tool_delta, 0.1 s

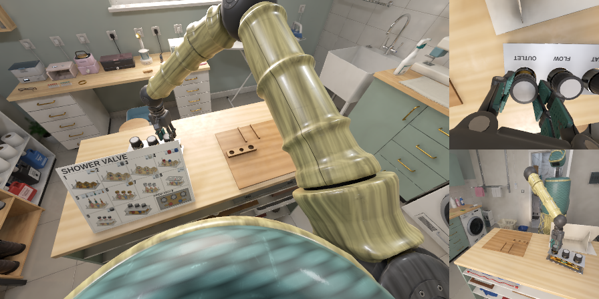R -290 619 604, 2 100 0, -98 2 21, 46. Base. Head -16 50. Camera 1614, 0 77 64, 100 0 0

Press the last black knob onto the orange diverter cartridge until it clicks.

R501500502500500500490 B500500500
